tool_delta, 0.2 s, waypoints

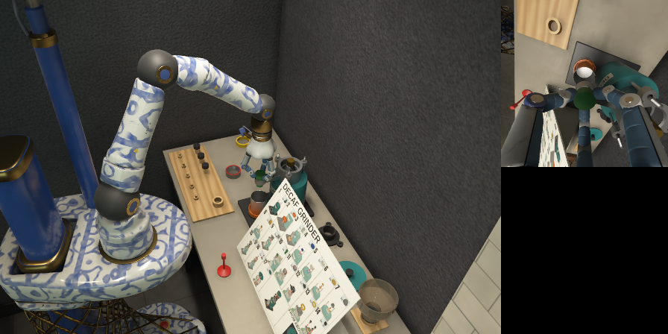R 51 963 1033, 1 100 -1, 98 0 18, 27, tips 0 -21 145, 19 11 146, -18 10 146. Base. Camera 1957, 1 67 74, 100 -2 0

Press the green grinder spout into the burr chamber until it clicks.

R500500503500500500485t500528484i464478471m536479472 B500500500
